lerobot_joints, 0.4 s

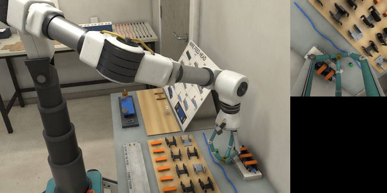R joints 69 44 -95 70 82 -67 -76, 638 -388 29, 1 0 -100, -24 97 0, 14, tips 0 -13 199, 12 7 200, -12 6 199. Torso joints 486. Camera 279 -1098 715, 11 87 -49, 99 -15 -5
{"j1.pos": 69.4, "j2.pos": 44.2, "j3.pos": -94.9, "j4.pos": 69.5, "j5.pos": 81.7, "j6.pos": -66.5, "j7.pos": -75.9, "grip.pos": 8, "thumb_x.pos": 0.0, "thumb_y.pos": -13.3, "thumb_z.pos": 198.6, "index_x.pos": 12.2, "index_y.pos": 7.1, "index_z.pos": 199.6, "middle_x.pos": -11.9, "middle_y.pos": 6.2, "middle_z.pos": 199.2, "t1.pos": 485.5}

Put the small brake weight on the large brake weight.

{"j1.pos": 73.7, "j2.pos": 49.2, "j3.pos": -96.3, "j4.pos": 89.9, "j5.pos": 78.1, "j6.pos": -71.8, "j7.pos": -60.8, "grip.pos": 0, "thumb_x.pos": 0.0, "thumb_y.pos": -1.6, "thumb_z.pos": 194.8, "index_x.pos": -5.2, "index_y.pos": -2.8, "index_z.pos": 192.0, "middle_x.pos": 5.4, "middle_y.pos": -3.0, "middle_z.pos": 191.9, "t1.pos": 485.7}
